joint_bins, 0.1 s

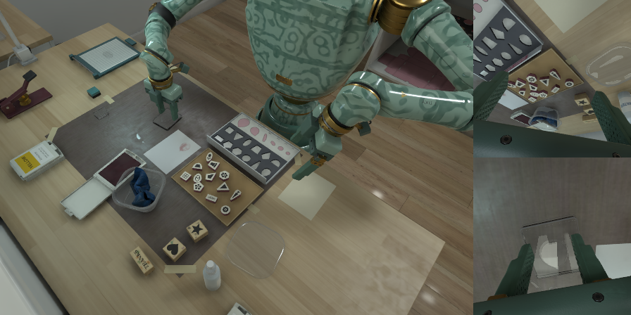R joints 39 46 -40 113 98 -126 89, 435 -264 29, 1 0 -100, -2 100 0, 46. L joints 81 61 -71 122 108 -85 24, 467 196 177, 21 -36 -91, 86 50 0, 100. Torso joints 271. Base. Camera 920 318 753, -51 -33 -80, -56 83 2

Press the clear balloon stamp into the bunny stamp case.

128 128 128 128 128 128 127 107 128 128 128 128 128 128 128 232 128 128 128 128
